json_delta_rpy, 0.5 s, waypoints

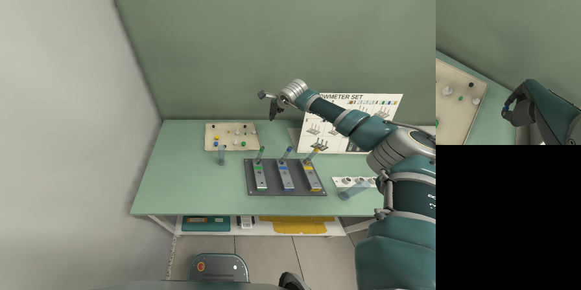R 708 -258 1007, 1 -1 -100, 99 -14 1, 0, tips 15 37 125, 16 59 125, 7 44 67, -10 41 60, -21 40 54. Base. Camera 132 -3 1477, 64 1 -77, 2 -100 0

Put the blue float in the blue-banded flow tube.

{"arm": {"position": {"x": -151.6, "y": -30.9, "z": 53.2}, "rotation": {"roll": 0.2, "pitch": 0.6, "yaw": 11.1}, "thumb": {"thumb_x": 1.0, "thumb_y": 7.4, "thumb_z": -2.8}, "index": {"index_x": 1.0, "index_y": -6.7, "index_z": -1.9}, "middle": {"middle_x": -0.1, "middle_y": -0.1, "middle_z": -0.2}, "ring": {"ring_x": -0.1, "ring_y": 0.2, "ring_z": -0.2}, "little": {"little_x": 0.4, "little_y": 0.0, "little_z": -0.1}}}
